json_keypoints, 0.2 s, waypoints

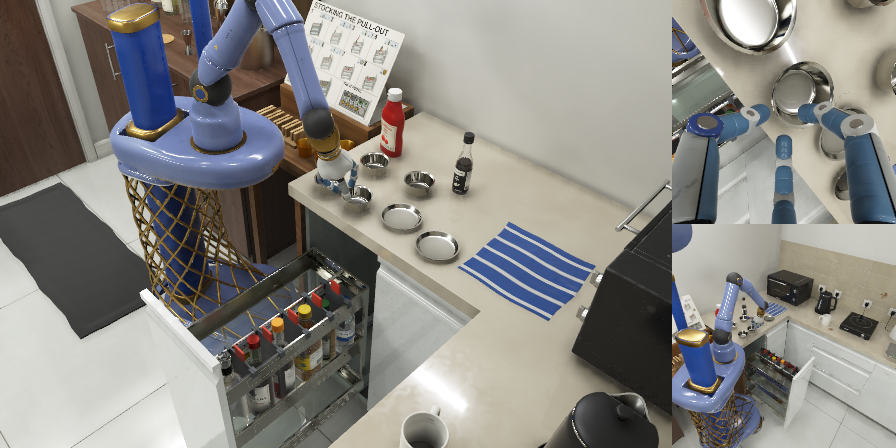R 474 -36 555, 12 34 -93, 97 14 18, 32, tips 0 -24 146, 21 12 146, -21 12 147. Base. Camera 980 -1163 1480, -33 69 -65, 90 43 1
{"arm": {"points": [459.5, -76.3, 667.0, 448.7, -39.5, 550.4, 499.1, -32.0, 559.6], "thumb": [0.0, -23.9, 146.1], "index": [20.7, 12.1, 146.5], "middle": [-20.5, 11.8, 146.6]}, "base": [0.0, 0.0, 0.000]}

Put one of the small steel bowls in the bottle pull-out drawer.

{"arm": {"points": [461.3, -76.5, 660.1, 450.2, -39.7, 543.4, 501.2, -32.1, 552.7], "thumb": [0.0, -24.0, 146.1], "index": [20.5, 12.1, 146.5], "middle": [-20.8, 12.1, 146.7]}, "base": [0.1, 0.2, 0.000]}
